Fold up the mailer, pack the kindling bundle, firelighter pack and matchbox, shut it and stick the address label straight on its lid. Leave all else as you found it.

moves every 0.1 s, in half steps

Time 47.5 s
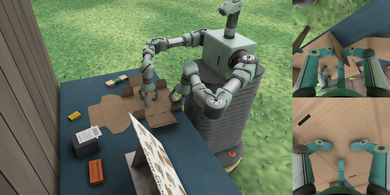C537 R493712521499600500574501433053t500465634i530517634m470518634e506649590 L535701497470595490531500405006t500511633i510494633m490494633e569656436

Ri499500503 L490496498504500486500i495503499m504503500
L483492494509500471500t500499499i497503499m500501500
Rt500500503 L477490494512500464500t500495497i497503496m503502497
Rm499500503 L475490493514500460500t500492496i494504494m506503495
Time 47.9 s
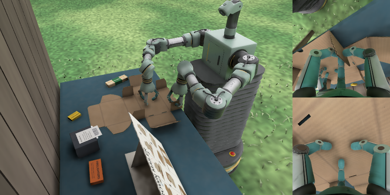C537 R493712521499600500574500433053t500465635i530517634m470517635e506649590 L533701497484599494531499405003t500512633i507495633m492495633e569656437

Ri499500504 L475490493514500460500t500491495i492506492m508505493
L474492490514500460500
L471494491513500462500
Rt500500501m499500502 L471494491513500462500
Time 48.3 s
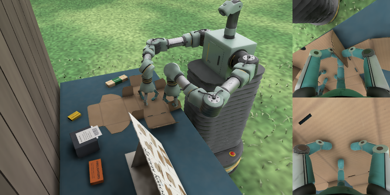C537 R493711520499600500574501433053t500466636i529518635m469516636e506649589 L530700495509600503531500405001t500510633i506495632m494495631e566654439

R506528507i501500503m500501502 L471494491513500462500
L467498491512500464500
Rt500501500i502500503 L458506487506500477500
Rm501502502 L452512485502500492500
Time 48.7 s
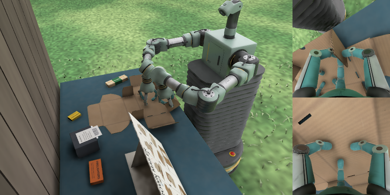C537 R493711520499600499575500433052t500466636i528517635m469516636e506649589 L525699494531594511531501405001t500510633i506495632m494495631e561651444

Ri503500503 L450522484497500507500
Rm502503502 L453528483493500516500
Ri504501504 L458536485492500518500
Rt500501500 L464538488492500518500
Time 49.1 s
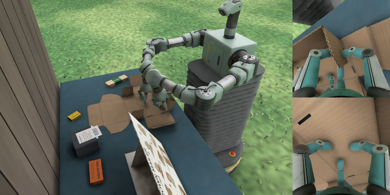C537 R493711520499600499574500433052t500466635i528517635m469516636e506649590 L517703491525596509531500405001t500510632i506495632m494495631e559652446

Rm502504502 L477530494
Ri505501504 L488518497497500507500
Rt500500499
Rm503504502
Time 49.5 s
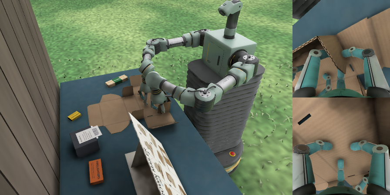C537 R493712520500600499574500433052t500467635i529517635m469516636e506649590 L514707490520598507531500405001t500510632i506495632m494495631e559654446

Ri506501504
R505518509t500499501m503505502 Lt500491494i490507492m508507493
R505480509503502499500i506501504 Lt500485489i483511484m515511485
R507432510503504499500i507501504m503505502 Lt500481484i479514477m520513478
R515388511m501502501 Lm520514478
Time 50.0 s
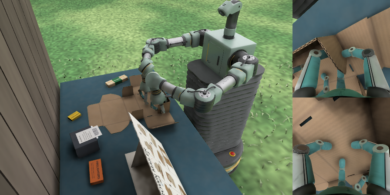C537 R493708521501600500573499432056t500466635i533518638m472521637e505647590 L513707490520598507531500405001t500509632i506495631m494494631e559654446

R526370514501502503500i498500498m499498499 Lt500481485
R539394520i496499497m498496498 Li479515477
R548424524
R567460531
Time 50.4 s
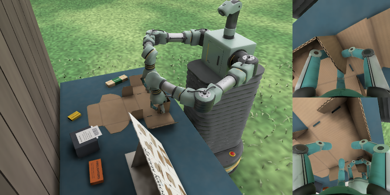C537 R499689524499600500573501431054t500466635i531517636m470518636e505634594 L513707490520598507531501405001t500509632i506495631m494494631e559654446

R581484535i499500499
R575506532499500497500
R554522522500500496500i499500500
R527554512502500492500
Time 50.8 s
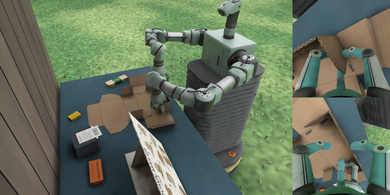C537 R512688529500600500573500431053t500466635i530517635m470517635e505635599 L513707490520598507531500405001t500509632i506495631m494494631e559654446

R507582503503500488500
R490604498505500485500
R478606494506500483500
R478586494505500485500
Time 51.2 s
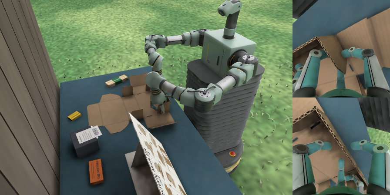C537 R511705529509600503572495431053t500466635i530517636m470517635e504646598 L513707490520598507531500405001t500509632i506495631m494494631e559654446

R486560498 L503500499t500486489i483512483m516511484
R494530499 L501498498498502499500t500495497i493505495m506504495
Rm499500501 L499496497t500501500i501500500m499500500
R499516502501500498500t500498503 L495494496500504500500t500502500i502499500m498499500
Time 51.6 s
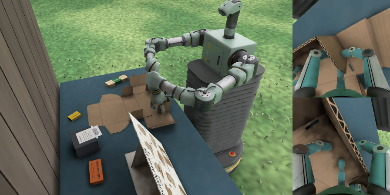C537 R509711528512599503572494431052t500467634i530517636m471518634e505650597 L513706490520598506530500405001t500510632i506494632m494494631e559653447

Rm498499503 L492492494499504502500t500501500i501500500m500500499
R501514503502500495500 L480490491t500501499i501500499m499499499
R501516503 L469486490498502504500t500504500i503498500m497498500
R501516503503500493500m497499504 L457484487t500512501i511494500m490495501
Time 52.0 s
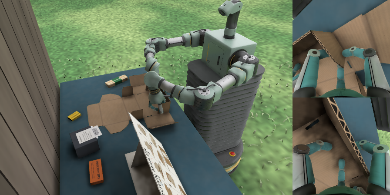C537 R509711528513599504572493431052t500467634i530517636m471518634e505650596 L510705488519598506529500404006t500512632i508493632m492493631e558651448

R501518503502500490500t500498503 L452484485498500505500t500506500i507498500m495498501
R499518502503500488500 L438488481496500514500t500509499i510496500m490496501
R499520502503498488500t500497503m496499504 L422494478493500521500t500504499i506498501
R499522502505498489500 L404500474492500527500
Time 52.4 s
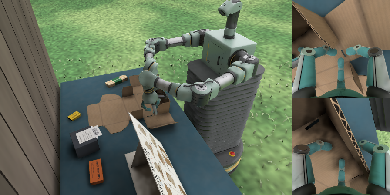C537 R509711528517598504571491431052t500467634i530517636m472518634e505651596 L499703485512599504529500404027t500523632i518489632m483489632e555648452

R499522502505498489500m495498504 L397504470491500529500t500498501i499501501m500501501
Rm495498505 L401504470494500522500t500497500
Rt500497503i499501500m494498505 L409504474497500512500t500497500
L424500478t500498500m501501500
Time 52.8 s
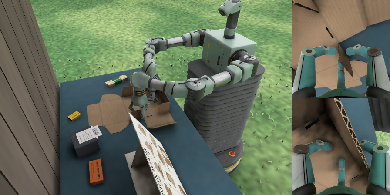C537 R509711528520598505571489431051t500467634i530517636m472517634e505650595 L481704480499600500528500404025t500521632i518490633m482490633e549647461

Rt500497502m492499505 L449500486t500496498i495503496m505503496
L473498492t500499500i498501500m502501500
Ri500499500m491499506 Lt500497498i495503497m506503497
Rt500498502 Lt500491495i488507492m512507492
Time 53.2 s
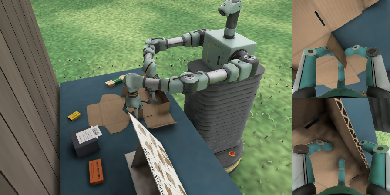C537 R509711528520598505572489431051t500467634i530518636m472517634e505651595 L474704478499600500528500404018t500518632i515491632m485492632e545646471

Rm490499506 Lt500500501i500501500m501500500
Rt500498501m489499506 Lt500497499i495503498m504503498
L500500500t500503503i503498504m497498504
Rm488499506 Lt500495498i494503498m506503498
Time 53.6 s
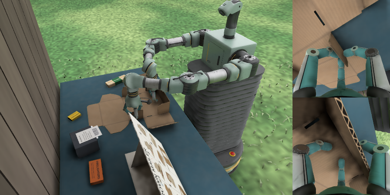C537 R509711528520598505572489431051t500466633i530517636m473517634e505651595 L474704477498600500529500404008t500515630i509495629m491495629e545646470

Rt500499501m487500507 Lt500501502i503498504m497498504
Lt500498500i499501500m501501500
Rm486500507 Lt500493496i492505494m508505494
Rm485500507 Lt500485490i482511484m518511484
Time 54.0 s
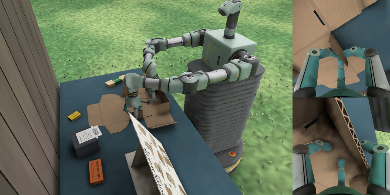C537 R509711528520598504572488431051t500466633i530517636m473517634e505651595 L473704477498600500529500404003t500512631i507496629m493495629e544646471

Rt500499500m484501507 Lt500485489i482511483m518511483
Rt500499500i499500500 Lt500486491i483510486m516510486
Rt500500499m483501507 Lt500485489i482511483m517511484
Lt500484488i481512482m518512482
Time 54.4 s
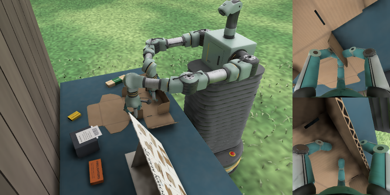C537 R509711528520598504572488432051t500466633i530518636m473517634e505651595 L473704478498600500528501404001t500511631i506495629m494495629e544646471

Rt500500501m482501508 Lt500483488i480512481m519512482
Rt500500503i499499500m481502508 Lt500483487m519513481
Rm480502508 L503498499498500504500
Rt500499503 L509494500494500513500
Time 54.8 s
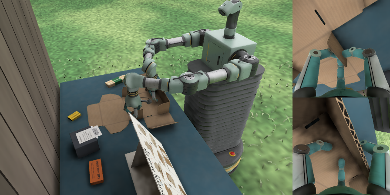C537 R509711528520598504572488432051t500467634i530518636m472517635e505651595 L473703478497600500528501404001t500510631i506495630m494495630e545646470

Rm479502507 L515490500492500523500
L522486501490500531500e546526413
Rt500498503m478502507 L523486502489500533500e546530424
Rt500497503m477502507 L526486505489500534500
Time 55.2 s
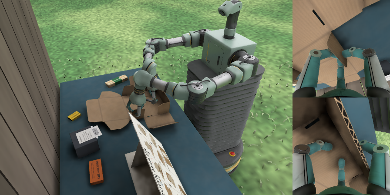C537 R509711528520598504572488432050t500467634i530517636m472517635e505651595 L476701478478597493528500404001t500510631i505495630m494495630e552650456

L528486506490500535500
Rt500496503m476502507 L533486509490498535500e544514443
Ri500499500 L538486509492498532500e541502448
Rt500496502m475502507 L532492508493500521500e526496468
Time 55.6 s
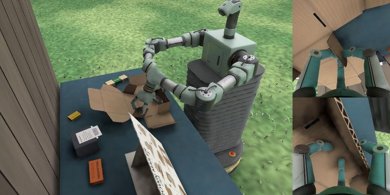C537 R509711528520598505572488432050t500467634i530517636m472517635e505650595 L480698480458590488528500404001t500510631i505495631m494495630e560652446

L520498505i481513479m520513479
hold
Rt500497501m474503507
hold
Ri500501500 L508502502t500485488i482512481m519512482
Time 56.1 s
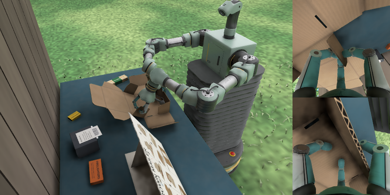C537 R509711528520598504572488432051t500467634i530517636m472517635e505651595 L481697480455589487528500404001t500510631i505495631m494495630e561652444

Rt500498501m473503507 L524500505499498502500t500487490i485511485m516511485e509494489
Rt500498500m473503506 L540500509498498508500t500489492i488509488m513509488e519486478
L553504513498498510500t500490493i489508490m512508490
Rm472503506 L557510515498498510500t500491494i491507491m511508491
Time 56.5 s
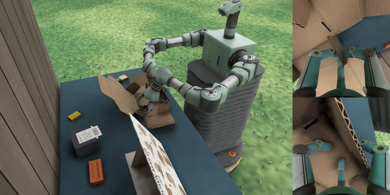C537 R509711528520598504572488432053t500466633i530518636m471517634e505651595 L487697482450586486528500404001t500510632i505495631m494495631e564650440

Rt500499500 L555518514497498507500t500492494m510507492
L551526514497498507500i492507492
Ri499499500 L543536511497500507500i493506493m509506493
Rt500501500m473504507 L535544510498500505500t500493495
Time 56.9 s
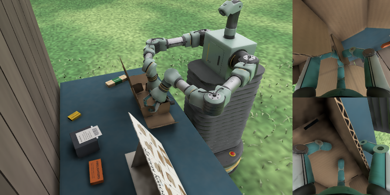C537 R509711528520598504572488432053t500465633i530518636m471516634e505651595 L495700484445582484529500404001t500510631i505495631m494495630e568652437

L523554504
L511560501m508506494e504526500
Rt500500502 L500564496t500494497i493506494e501520503
Rt500499503 L499564497e498514504
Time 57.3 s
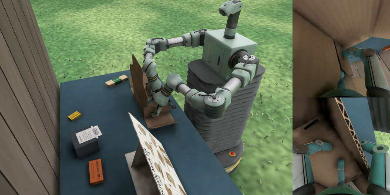C537 R509711528520598504572488432052t500466633i530517636m470516634e505651595 L497708485444581483528500404001t500510631i505495631m494495630e569656437

L499548497e498512504
hold
Rt500498503m474504506
Ri501500500 Lm507506494
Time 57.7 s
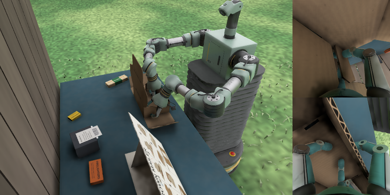C537 R509711528520598504572488432051t500467634i529517636m470517635e505651595 L496710485446582484528500404001t500510631i505495631m494495630e568655437

Rt500497503
R499518502504502500500 Lt500492495i491507492m510507492
R506484505501502512500t500496503 Lt500487490i484511484m517511484
R516442509495500524500t500495503 Lt500484488i481513480m520513480
